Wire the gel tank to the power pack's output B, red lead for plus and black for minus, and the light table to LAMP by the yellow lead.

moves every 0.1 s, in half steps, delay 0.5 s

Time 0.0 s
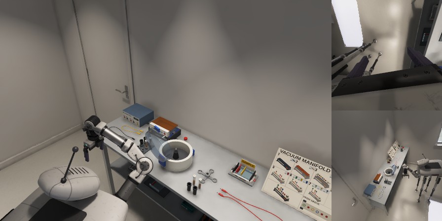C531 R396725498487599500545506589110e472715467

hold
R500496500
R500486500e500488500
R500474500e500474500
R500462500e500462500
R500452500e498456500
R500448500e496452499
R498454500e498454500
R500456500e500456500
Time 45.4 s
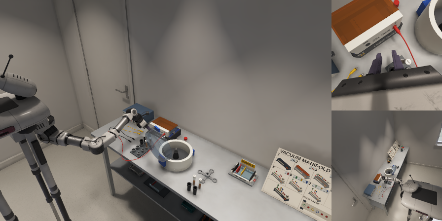C531 R468764612558580512536487408029e388734529

R409514528507558497500e509444560
R413520525507558497500e506448566
R428532521507554497500
R445540518505548497500
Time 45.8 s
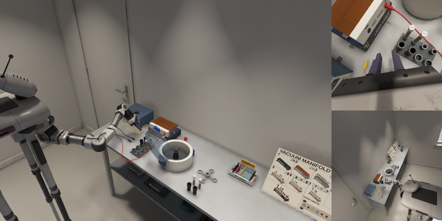C531 R446766619559580489491493401029e390734540

R462544510504538499500
R479538505502526498500
R492522501502514500500
hold
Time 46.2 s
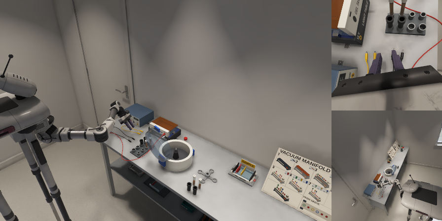C531 R430769623553580472456497410029e391725549

R500500500500500500500
hold
R502502498
R516510486500502500500e502490490
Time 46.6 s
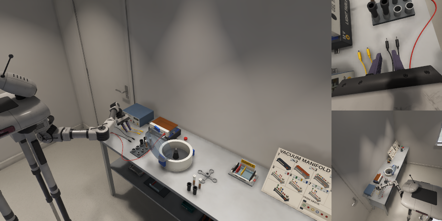C531 R423777625546580461436500423029e391730558

R530522474500506500500e503474482
R538530465500508500500e503468482
R538534467500506500500e502466486
R528532476500504500500e501468492
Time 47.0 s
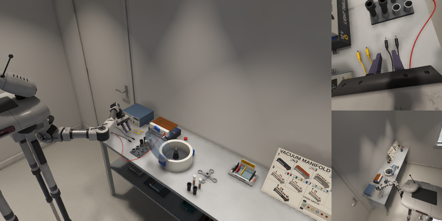C531 R423778625546580461435500424029e391731559

R516530486500504500500
R507528495
R502528498
R500518500
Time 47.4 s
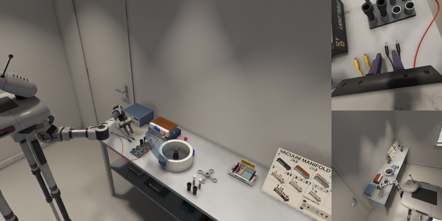C531 R429783620544580459432500427029e391727556

hold
hold
hold
R500502500
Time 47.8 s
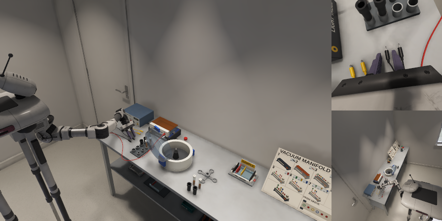C531 R432790617543580458430500428029e391725556

R500504500
hold
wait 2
R500502500
R500504500
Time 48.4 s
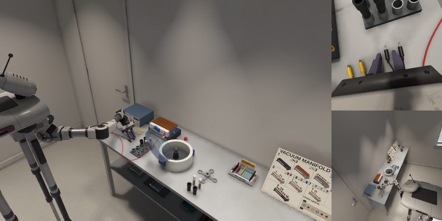C531 R432791617543580458430500428029e391726556

hold
hold
hold
R500502500500500500471
Re499468504
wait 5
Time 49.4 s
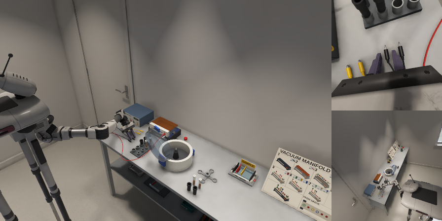C531 R432791617543580458430500428028e391726556

hold
R502480500500498500500
R504456499500494500500e499448494
R511436492500482500500e498432475
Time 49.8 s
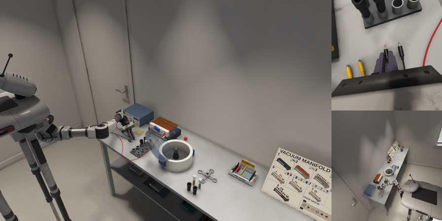C531 R432791617543580458430500428010e391725556

R521428485500466500500e497442455
R529434482500454500500
R533446481498446500500
R537454484498444502500
R539458486500442502500
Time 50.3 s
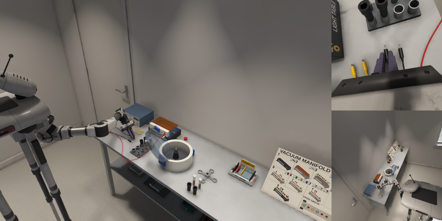C531 R432786617545579459433500426010e391721556

R542462490500442502500
R545468495500442500500
R550474502500440500500
R554482506500440500500
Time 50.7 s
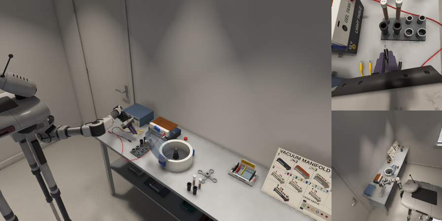C531 R440772613557579479467499406010e389708539

R553490512500442502500
R550498516500444502500
R546506515500448500500
R542514515500450500500
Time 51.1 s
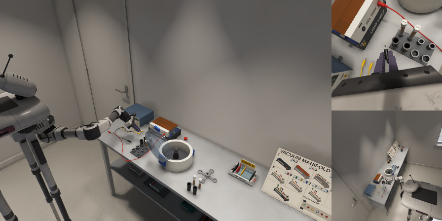C531 R448765612560580502503500400010e386705528

R536520514498452500500
R530524515498456500500
R520522511500466500500
R515516508500478500500
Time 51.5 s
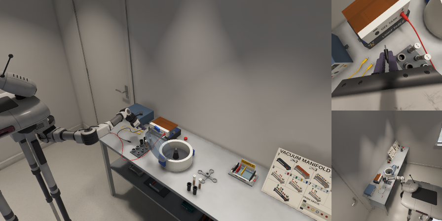C531 R459763615554580526544500410010e385708521

R508510503500488500500
R502506502500494500500
hold
hold
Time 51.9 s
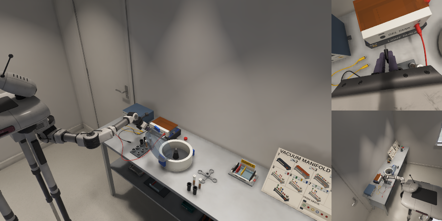C531 R466768618542580543572500430010e387718522

hold
hold
hold
hold
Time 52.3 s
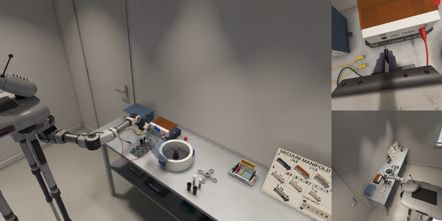C531 R467769619539580546576500435010e387720523

hold
hold
hold
hold
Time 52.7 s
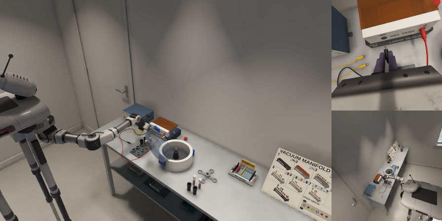C531 R467769619539580546576500435010e387720523

hold
hold
R511510510
R519522521
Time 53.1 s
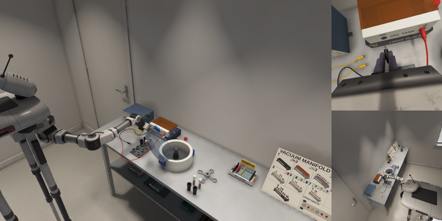C531 R467769619539580546576500435010e387720523

R519522523
R515512519
R512502514500500498500
R512500514
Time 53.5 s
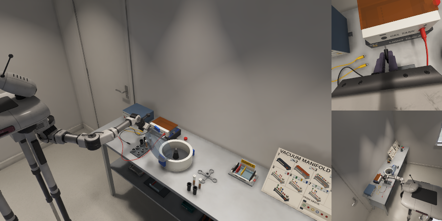C531 R468769619539580546576500435010e387720524

R512500514
R514498514
R516500517
R516500517
